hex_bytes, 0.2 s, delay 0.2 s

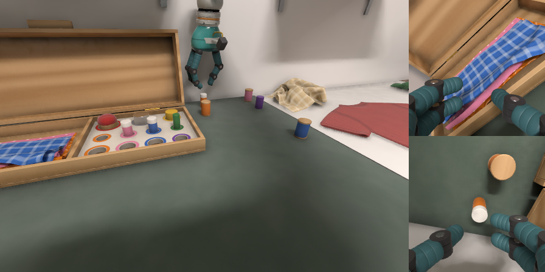R 0 126 553, -6 99 12, -84 1 -54, 28, tips 0 -23 146, 12 22 147, -12 22 147. L -379 125 163, -27 47 84, 77 63 -10, 29, tips 0 24 145, 12 -23 147, -12 -23 147. Base. Head -24 30. Camera 209, 0 50 87, 100 0 0

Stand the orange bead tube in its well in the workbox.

81780885C800800800C85800800800800800800800800800800800800800800800C37800800800800800800800800800800800800800800
